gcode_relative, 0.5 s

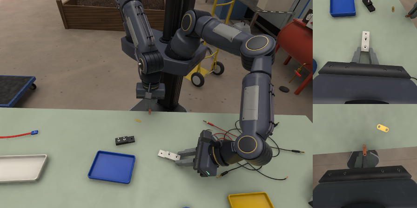R 421 209 10, 0 0 -100, 58 -81 0, 10. L 554 435 17, 19 -68 -70, -96 -27 0, 23. Camera 830 495 525, -61 -38 -70, -57 82 5

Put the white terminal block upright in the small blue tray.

T1 G91 G1 X12.9 Y1.1 Z28.4 A0.1 B0.0 C2.0 S7.7
T2 G91 G1 X-0.4 Y-3.6 Z34.4 A0.0 B0.0 C-0.2 S0.0
